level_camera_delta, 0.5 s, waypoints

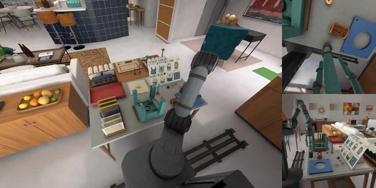R 359 711 545, -1 100 0, 16 0 99, 70. Base. Camera 853, 0 74 67, 100 0 0

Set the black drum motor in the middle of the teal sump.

R497589499500500499500
